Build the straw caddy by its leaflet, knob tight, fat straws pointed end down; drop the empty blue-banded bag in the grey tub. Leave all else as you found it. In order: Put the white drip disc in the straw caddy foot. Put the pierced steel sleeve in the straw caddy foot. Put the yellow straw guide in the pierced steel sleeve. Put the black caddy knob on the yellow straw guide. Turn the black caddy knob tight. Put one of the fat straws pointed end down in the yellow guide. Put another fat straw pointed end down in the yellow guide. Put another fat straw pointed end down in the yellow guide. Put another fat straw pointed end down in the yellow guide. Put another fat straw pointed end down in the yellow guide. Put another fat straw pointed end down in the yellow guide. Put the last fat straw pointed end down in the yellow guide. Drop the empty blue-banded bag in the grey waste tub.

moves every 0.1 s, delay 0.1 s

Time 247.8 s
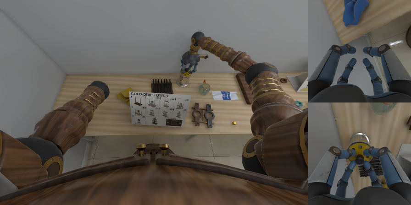C563 R571699427500600500430500428039t500471678i529500678m500529679r471499678e618608335 L348690273468587536592519535038t500529679i529500679m500471679r471500679e429636332

R500498499500453500500
R500499499500454500500e497492505
R500499499500465500500
R500498499500484500500
R500499498
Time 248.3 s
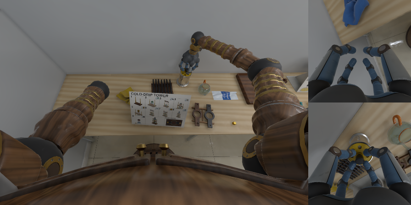C563 R571699427501600500501500400039t500471678i529500678m500529679r471499678e619604337 L348690273468587536592519535038t500529679i529500679m500471679r471500679e429636332

hold
hold
Rt500505500i495500500m500495500r504501500
Rt500510500i490500500m500489500r510501500
Rt500511500i489500500m500488500r511500500
Rt500510500i489500500m500489500r511500500
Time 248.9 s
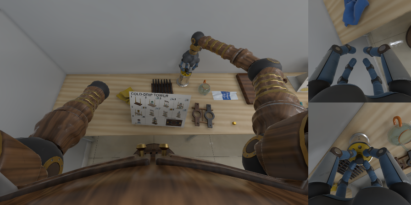C563 R571699427500600500501500400030t500475679i526500679m500526679r474500679e619604337 L348690273468587536592519535038t500529679i529500679m500471679r471500679e429636332

Rt500505496i491500495m500490494r509500494
Rt500515489i479500485m499476483r523500484
Rt500523482i467500474m499465472r534500473
Rt500518489i476501484m499474482r526500483
R500498499501511500500t500515491i479501487m499476485r523500486e496506500
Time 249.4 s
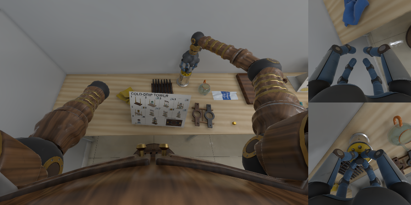C563 R571700426500600500501500400019t500481677i519499677m501520678r480500678e619604337 L348690273468587536592519535038t500529679i529500679m500471679r471500679e429636332

R500498499501531500500
R501498499500544500500t500516490i477501485m498474483r525499484
R500499499500547500500t500519488i473501482m498471480r528499481
R500499499500547500500t500521486i470501479m498468477r531499478
R500499499500548500500t500522486i469501478m498466476r533499477e495507500
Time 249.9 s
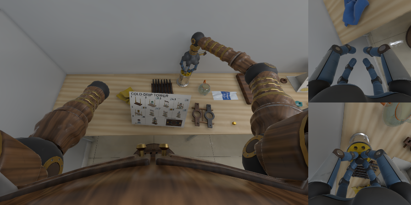C563 R571700426500600500445500417019t500481677i519499677m501520678r480501677e618609335 L348690273468587536592519535038t500529679i529500679m500471679r471500679e429636332

R500499499500548500500
R500499499500548500500m497466476r532498477
R501499500500548500500
R501499500500547499500e493507499
R500499499501547499500
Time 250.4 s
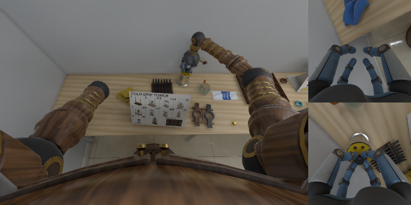C563 R571700427500600500400500495019t500481677i519499677m502520678r480501677e617614333 L348690273468587536592519535038t500529679i529500679m500471679r471500679e429636332

R500499499501548500500e494508499
R501499499500548500500
R501499500500547500500
R501499500500548500500i469503478m496466476r532497478e492509500
R501499499500548500500
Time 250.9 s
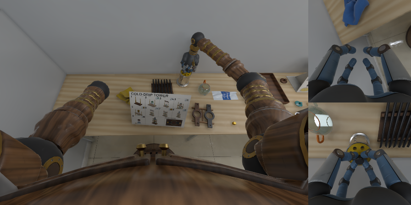C563 R571700427500600500436500576019t500481677i519499677m502520677r480501677e614620331 L348690273468587536592519535038t500529679i529500679m500471679r471500679e429636332

R501499500501547499500
R501499499500548499500e491508499
R501499499500548500500
R501499499501547500500
R501499499501548499500e490509499
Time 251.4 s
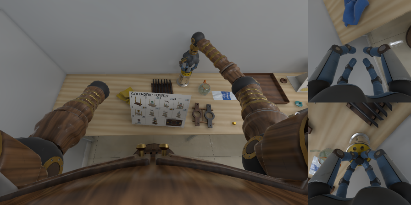C563 R571700427500600500523500597019t500481677i519499677m501520677r480500677e611626330 L348690273468587536592519535038t500529679i529500679m500471679r471500679e429636332

R501499499500550499500
R501498499500550500500
R501498499500550500500e490508499
R501498499500538500500
R501498499501517499500
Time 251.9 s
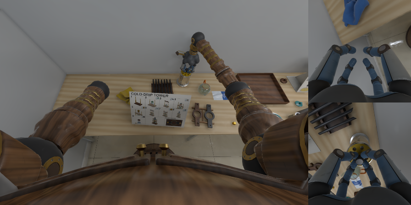C563 R571700427500600500593500537019t500481677i519499677m501520677r480500677e606632328 L348690273468588536592519535038t500529679i529500679m500471679r471500679e429636332

R501498498501504499500m496467476
hold
hold
Rt500512493i483501490m498482489r518499490
Rt500501500i499500500m500499500r501500500
Rt500499500i501500500m500501500r499500500
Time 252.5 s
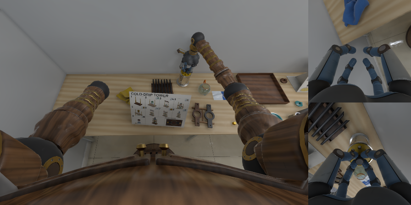C563 R571700426500600500598500521020t500480677i519499677m501520678r480500677e605633327 L348690273468587536592519535038t500529679i529500679m500471679r471500679e429636332

Rt500499500i501500500m500501500r499500500
Rt500499499i501500499m500502499r499500499
R501500499t500498499i502501499m500502499r498500499
Rt500497499i503501499m500504500r496500499
Rt500497499
Rr498500500
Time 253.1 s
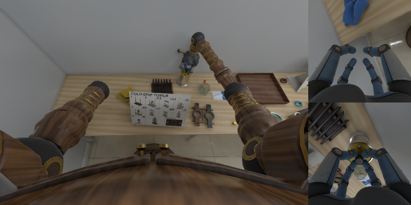C563 R571700427500600500598500522028t500476677i523499677m501523677r476500677e605633327 L348690273468587536592519535038t500529679i529500679m500471679r471500679e429636332

Rt500498501i503500501m499502500r498500501
R500498499500488500500i503500502m499502501
R500498499500467500500t500498502i503500502m499503501r498500502
R500498498500454500500r498500501e508487506
R500498498500451500500t500499501i502501501
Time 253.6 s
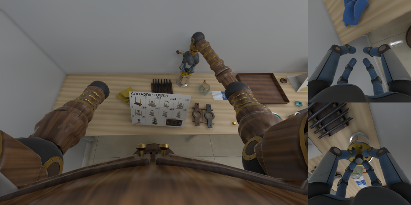C563 R571700427501600500590499544035t500473678i527499678m500527678r473500678e606632328 L348690273468587536592519535038t500529679i529500679m500471679r471500679e429636332

R501498499500451500500t500499500i501501500
R500499499499451500500e508482508
R500498499499452500500
R500498499500453501500e507484507
R500499498500452501500
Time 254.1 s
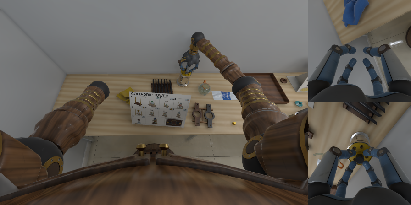C563 R571699427501600500516500599038t500471679i528500679m500528679r472500678e612624330 L348690273468587536592519535038t500529679i529500679m500471679r471500679e429636332

R501498499500452500500
R500499498499453500500e501487507
R500499499500453500500
R500499499500452500500
R499499499500452500500e501488507
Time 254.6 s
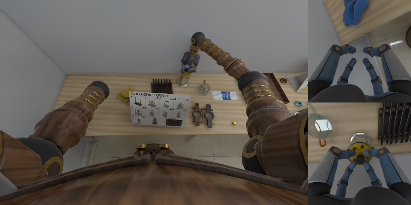C563 R571700426500600500430500572038t500471679i528500679m500528679r472500678e616618332 L348690273468587536592519535038t500529679i529500679m500471679r471500679e429636332

R500499499500453500500
R500498499500453500500
R500499498500453500500
R500499498500452500500e500489506
R500498499500452500500
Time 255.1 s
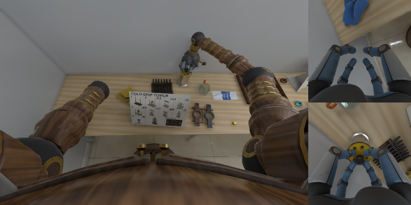C563 R571699426500600500401500487038t500471679i528500679m500528679r472500678e618613334 L348690273468587536592519535038t500529679i529500679m500471679r471500679e429636332

R500498499500453500500
R500499499500453500500e498491506
R500499499500452500500
R500499498500453500500
R500499499500454500500e498483508
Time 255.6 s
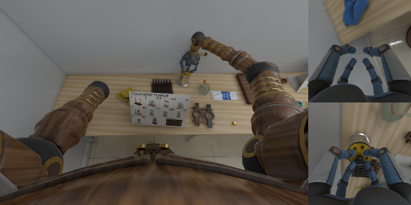C563 R571699426500600500451500413038t500471679i528500679m500528679r472500678e619607336 L348690273468587536592519535038t500529679i529500679m500471679r471500679e429636332

R500499499500464500500e498479510
R500498499500482500500
hold
hold
hold
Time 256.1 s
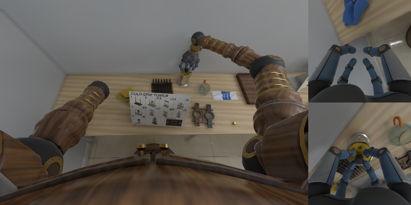C563 R571699426500600500502500400038t500471679i528500679m500528679r472500678e620601338 L348690273468587536592519535038t500529679i529500679m500471679r471500679e429636332

Rt500505500i495500500m500495500r504500500
Rt500510500i490500500m500490500r510500500
Rt500512500i488500500m500488500r511500500
Rt500506500i495500500m500495500r506500500
Rt500507495i490500493m500490493r511500493
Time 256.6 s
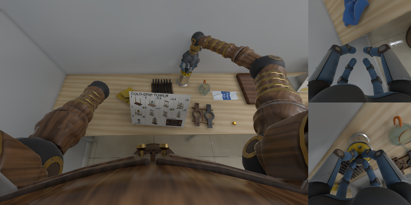C563 R571699426500600500501500400023t500479680i520500680m500521680r478500680e620601338 L348690273468587536592519535038t500529679i529500679m500471679r471500679e429636332

Rt500516488i477499483m500476483r524499483
Rt500521485i470500478m500469478r531499478
Rt500516490i477500486m499477486r524500485
R500497499500510500500e495510499
R500498499500531500500i478500487e491532492
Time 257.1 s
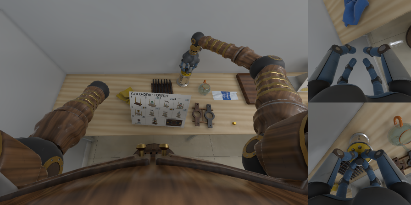C563 R571700426500600500499500400020t500480678i519500677m500519677r479500678e620601337 L348690273468587536592519535038t500529679i529500679m500471679r471500679e429636331

R500499499501545500500t500517490i476499485m500475484r525499484e486546487
R501500499501549500500t500519488i473499482m500472481r529499481
R501500499500549499500t500522486i470499479m500469478r532499478
R501500499500549499500t500523485i469499478m500467477r534499476
R500500499500549500500
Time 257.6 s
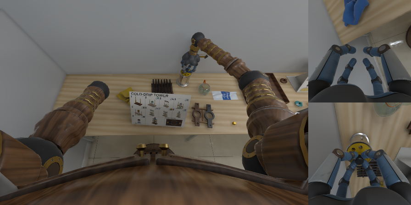C563 R571700427500600500423500436019t500480677i519500677m500519677r479500677e616617332 L348690273468587536592519535038t500529679i529500679m500471679r471500679e429636332

R501500499500548500500
R501500499500548500500
R501500499500548499500
R501500499500548499500
R502500499500548500500e491508500
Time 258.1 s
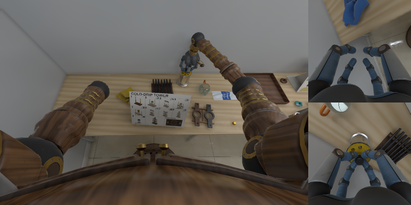C563 R571700426500600500403500524019t500480677i519500677m500519677r480500677e612625330 L348690273468587536592519535038t500529679i529500679m500471679r471500679e429636332

R502499499500548500500
R501500499500549500500
R501500499500549499500
R502500499500543499500e491506501
R502500499500525500500
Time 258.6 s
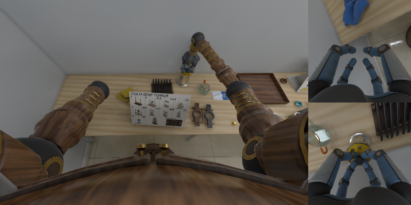C563 R571700427500600500462500592019t500480677i519500677m501519677r480500677e607631328 L348690273468587536592519535038t500529679i529500679m500471679r471500679e429636332

R502499498500508500500m498468477
R501499498
hold
hold
R501501498500510500500
R501502498500522500500
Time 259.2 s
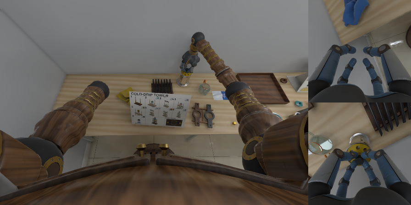C563 R571700426500600500476500597019t500480677i519500677m500519677r480500677e606632328 L348690273468587536592519535038t500529679i529500679m500471679r471500679e429636332

R502502498500525500500
R502503498500525499500
R502503498500526499500
R502503497500526500500e494502501
R501503497500526500500
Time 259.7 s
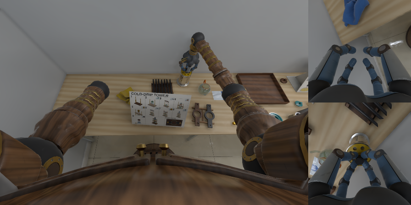C563 R571700427500600500522499598019t500480677i519500677m501519677r480501677e603635327 L348690273468587536592519535038t500529679i529500679m500471679r471500679e430636332

R501503498500524500500i469501478m496468477r533497477
R501503498500514500500
Ri468502478r532495477
hold
hold
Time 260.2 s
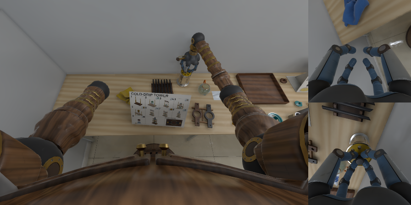C563 R571700427500600501552499586019t500480677i519499677m502519677r480501677e601637326 L348690273468587536592519535038t500529679i529500679m500471679r471500679e430636332

R501503497499511500500i468503478m494468477
R501503497499521500500
R500503497500524500500
R500503497500523499500m493468478r532494478
R500503498500514499500
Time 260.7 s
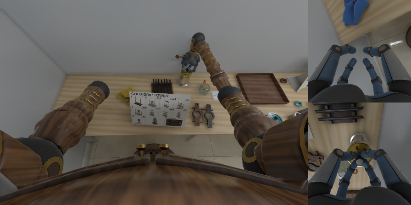C563 R572700427500600500574500567019t500480677i520499677m503519677r481502677e599639326 L348690273468587536592519535038t500529679i529500679m500471679r471500679e430636332

R500504498500505500500
Ri468505478m492468478r532492478
hold
hold
R500503498499505500500
